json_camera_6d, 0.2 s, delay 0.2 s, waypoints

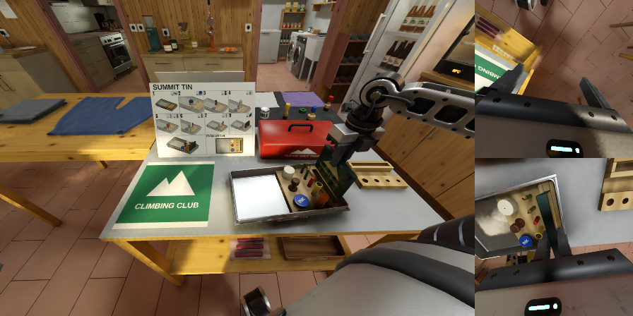R 299 12 471, 0 73 69, 99 -9 10, 14. L -425 185 217, 0 73 68, -91 28 -30, 110. Base. Head -24 43. Camera 471, 0 -73 -68
{"right": {"position": [0.299, 0.012, 0.471], "rotation": [-0.134, -0.679, 0.721, 0.991, -0.094, 0.096], "gripper": 0.014}, "left": {"position": [-0.425, 0.185, 0.217], "rotation": [0.413, 0.621, -0.666, -0.911, 0.281, -0.302], "gripper": 0.110}, "base": [0.000, 0.000, 0.000], "head": [-0.424, 0.750]}

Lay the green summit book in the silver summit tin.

{"right": {"position": [0.297, 0.023, 0.480], "rotation": [-0.136, -0.680, 0.721, 0.991, -0.093, 0.099], "gripper": 0.000}, "left": {"position": [-0.425, 0.185, 0.217], "rotation": [0.412, 0.621, -0.666, -0.911, 0.281, -0.302], "gripper": 0.110}, "base": [0.000, 0.000, 0.000], "head": [-0.424, 0.750]}
